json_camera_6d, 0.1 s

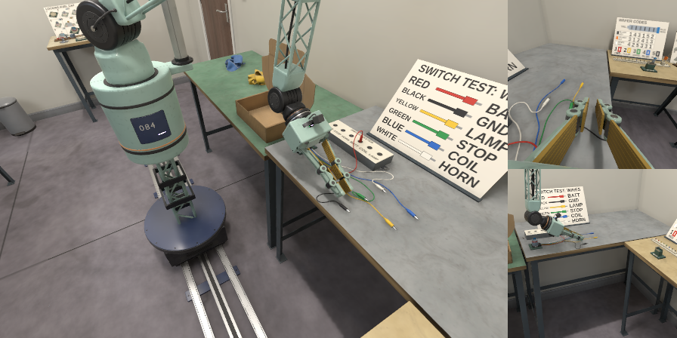R 262 54 754, 48 85 -22, -86 40 -32, 19. Base. Camera 613, -6 -74 -67
{"arm": {"position": [0.262, 0.054, 0.754], "rotation": [0.184, -0.337, -0.923, -0.860, 0.400, -0.318], "gripper": 0.019}, "base": [0.000, 0.000, 0.000]}

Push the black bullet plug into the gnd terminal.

{"arm": {"position": [0.252, 0.069, 0.751], "rotation": [0.166, -0.456, -0.874, -0.838, 0.402, -0.369], "gripper": 0.019}, "base": [0.000, 0.000, 0.000]}
